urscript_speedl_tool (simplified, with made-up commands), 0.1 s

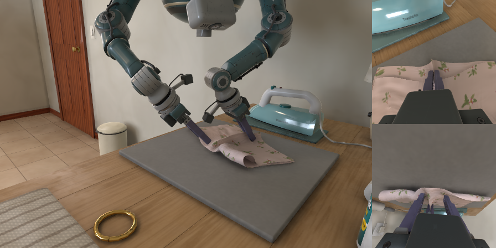R 52 266 653, 64 72 27, -39 0 92, 46. L 211 289 713, 54 81 23, 39 0 -92, 2. Camera 318, 1 33 94, 100 -2 0

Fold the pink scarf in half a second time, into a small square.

right: speedl(in_tool([0.000, 0.000, 0.000, 0.00, 0.00, 0.00]), a=5)
right: rq_move(107)
left: speedl(in_tool([0.000, 0.000, 0.000, 0.00, 0.00, 0.00]), a=5)
left: rq_move(249)
